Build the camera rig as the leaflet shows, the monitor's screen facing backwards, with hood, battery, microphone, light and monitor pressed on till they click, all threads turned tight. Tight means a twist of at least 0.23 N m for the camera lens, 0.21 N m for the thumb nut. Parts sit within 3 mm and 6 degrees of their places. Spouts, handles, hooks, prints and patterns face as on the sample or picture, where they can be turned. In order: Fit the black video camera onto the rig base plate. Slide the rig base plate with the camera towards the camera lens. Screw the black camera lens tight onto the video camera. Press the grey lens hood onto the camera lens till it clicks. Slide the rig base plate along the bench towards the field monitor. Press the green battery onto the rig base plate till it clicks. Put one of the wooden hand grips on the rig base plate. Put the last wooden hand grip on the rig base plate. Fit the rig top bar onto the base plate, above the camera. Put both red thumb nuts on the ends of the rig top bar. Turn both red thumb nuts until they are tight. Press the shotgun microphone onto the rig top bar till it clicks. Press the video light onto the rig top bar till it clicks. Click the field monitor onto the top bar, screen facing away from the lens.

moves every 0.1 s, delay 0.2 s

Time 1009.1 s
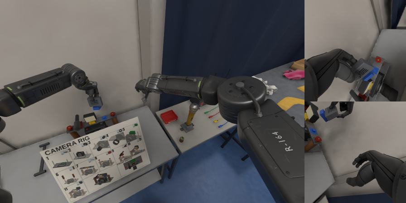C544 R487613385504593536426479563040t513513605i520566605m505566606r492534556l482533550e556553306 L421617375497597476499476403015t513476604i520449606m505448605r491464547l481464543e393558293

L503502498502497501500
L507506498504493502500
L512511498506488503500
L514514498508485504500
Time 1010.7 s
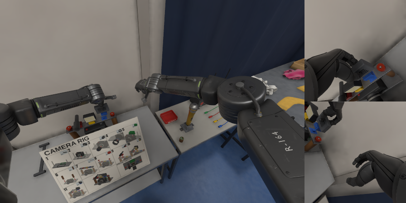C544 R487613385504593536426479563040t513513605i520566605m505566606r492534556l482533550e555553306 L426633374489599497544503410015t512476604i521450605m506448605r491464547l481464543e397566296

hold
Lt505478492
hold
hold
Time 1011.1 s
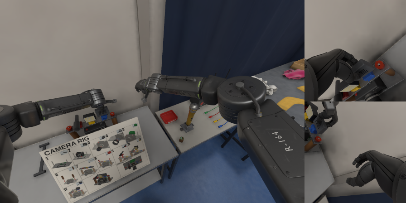C544 R487613385504593536426479563040t513513605i520566605m505566606r492534556l482533550e555553306 L426637374489599497544503410015t512476604i521450605m506448605r491464547l481464543e398567296

L499499498500496502500
L498500498500493504500
L499503498
L500506498500496503500
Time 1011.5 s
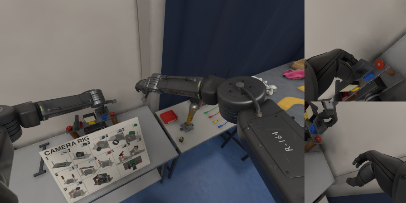C544 R487613385504593536426479563040t513513605i520566605m505566606r492534556l482533550e555553306 L425637374488599497546503411015t513476604i521450605m506448605r491464547l481464543e398568297

L500508498
L501507498
L501505499
hold
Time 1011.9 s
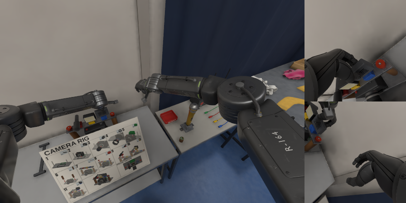C544 R487613385504593536426479563040t513513605i520566605m505566606r492534556l482533550e555553306 L425639374485599496550504413015t513476604i521450605m506448605r491464547l481464543e400569297

hold
hold
L501499498
hold
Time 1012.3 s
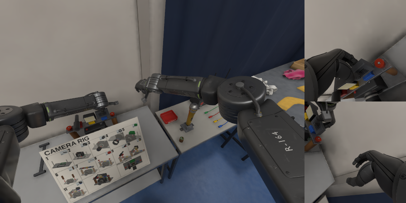C544 R487613385504593536426479563040t513513605i520566605m505566606r492534556l482533550e555553306 L425641374485599496550504413015t513476604i521450605m506448605r491464547l481464543e400570298

hold
L501500499t506465483i496520491m499515493l501501501
L501501499t509452466i494528483m498523486
L501503499t509451463i495530482m498524485
L501505499i496531481m497525484
L501508499t510452463l500500499
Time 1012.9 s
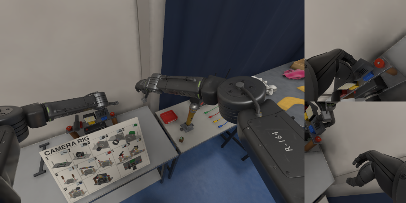C544 R487613385504593536426479563040t513513605i520566605m505566606r492534556l482533550e555553306 L425641374485599496550504413013t512475604i519449605m506449605r491464547l482465543e400570298

L501510498m498526484
L501512498
L500514499
L500514499t510452463i495529484m498526483
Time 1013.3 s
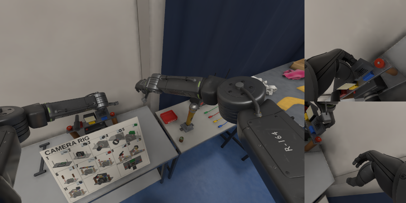C544 R487613385504593536426478563040t513513605i520566605m505566606r492534556l482533550e555553307 L424642375485599497550505413013t512474604i520449605m506448605r491464547l482465543e400570299

hold
R500501501
hold
hold
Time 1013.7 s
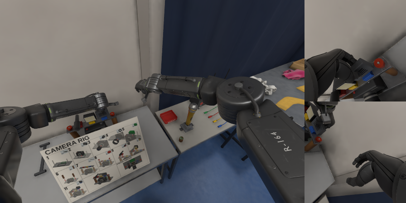C544 R487613386504593536426478563040t513513605i520566605m505566606r492534556l482533550e554554308 L424642376485599497550505414013t511474603i519449605m505448605r491464547l482465542e401571300

hold
L500506499
L501500499
L501497499
L501495499
hold
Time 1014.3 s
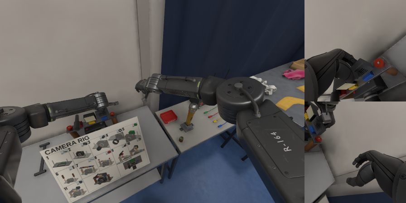C544 R487613385504593536426479563040t513513605i520566605m505566606r492534556l482533550e555554307 L424641375485599496550505413013t512475604i519450605m505449605r491464547l482465542e400570299

hold
hold
hold
hold
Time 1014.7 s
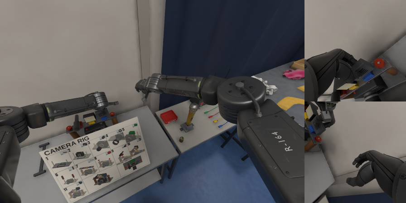C544 R487613385504593536426479563040t513513605i520566605m505566606r492534556l482533550e556553306 L425641374485599496550504413013t512475604i520449605m505449605r491464547l482465542e400570297

L502498499
L502500499t506459475i496523489m499521488
Lt502484495i499508497m500508497
Lt500501500i500499500m501500500
Lt500501500i499499500m500499500
Lt500501500i499498500m500498500
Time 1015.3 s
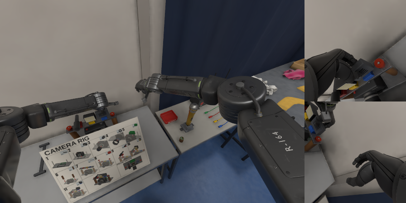C544 R487613385504593536426479563040t513513605i520566605m505566606r492534556l482533550e556553306 L425641374485599497550505413016t512476604i520448606m506448605r491464547l482465542e400570298

Lt501501499m500498499
Lt501505499i500495499m500495499r500501501l500500501
Lt501510500i501490500m500490500r500500503l500501503
Li501489500m500489501r500501504l501501505
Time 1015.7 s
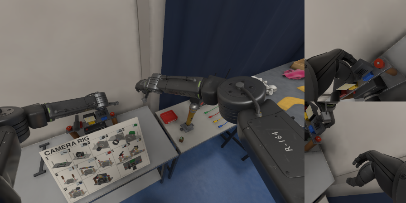C544 R487613385504593536426479563040t513513605i520566605m505566606r492534556l482533550e555553306 L425641374485599496550504413021t512479603i519446605m506445605r491464547l482465543e400570298

Lm500493500l500500503
Lt500502501r501502504l500500502
L500496499l500500501
L501486499r500501503l500500501e499492501
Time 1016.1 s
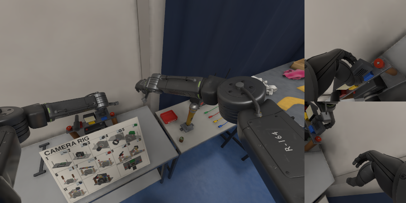C544 R487613385504593536426479563040t513513605i520566605m505566606r492534556l482533550e555553306 L425641374485599496550504413040t512488604i520435605m506434605r491465552l481466547e400570298

L501474498t500499500r500500502l501501503e496487500
L500463497e493483498
L498456493502501498500t500503500i500496500m500496501r500500501l500500501e485482490
L494455483506501495500t500509500i500490500m500491500l500500501e475482479
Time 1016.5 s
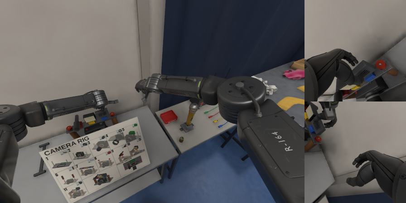C544 R487613385504593536426479563040t513513605i520566605m505566606r492534556l482533550e555553306 L425635374485599497550505413040t512487605i520435605m506434605r492466555l482467550e399567297

L488456472510501492500t500514500i500485500m500486500
L483459462514501489500i500489500
L482462457516502488500
L482465457516502487500
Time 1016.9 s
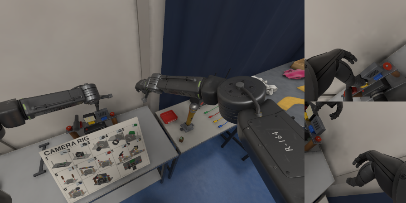C544 R487613385504593536426479563040t513513605i520566605m505566606r492534556l482533550e555553306 L421620366493599508549510413067t512500605i520420606m506421605r492466556l482467550e389561287

L485469461515502488500
L488476468512501490500
L492483477508501493500
L495490485505501496500
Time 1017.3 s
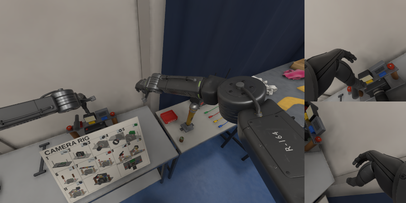C544 R487613385504593536426479563040t513513605i520566605m505566606r492534556l482533550e556553306 L417611356505597522549517415069t512502605i520420606m506420605r492466556l482467550e378558269

hold
L499497496501500499500
hold
hold
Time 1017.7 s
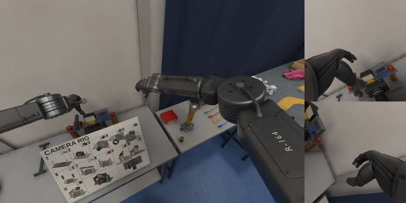C544 R487613385504593536426479563040t513513605i520566605m505566606r492534556l482533550e555553306 L415609353509596527549519415069t512502605i520420606m506420605r492466556l482467550e376557263

hold
hold
hold
hold
